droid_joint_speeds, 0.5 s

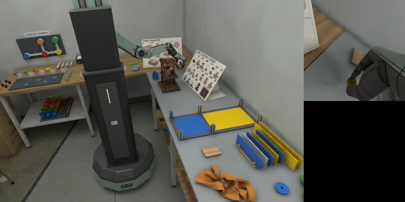R joints 61 42 47 -22 -58 38, 410 -683 53, 0 0 -100, -3 -100 0, 10, tips 19 35 149, 21 75 150, 8 52 79, -13 49 71. Torso joints 647. Base. Camera -1389 -131 885, 83 -11 -54, -18 -98 -7

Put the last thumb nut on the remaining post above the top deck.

[0.00, -0.01, 0.05, 0.01, -0.04, -0.01, 1.00, 0.000, 0.000, 0.000, 0.000, 0.000, 0.000, 0.000, 0.002, -0.002, 0.000, 0.005, -0.004, 0.099, 0.000, 0.000, 0.000]
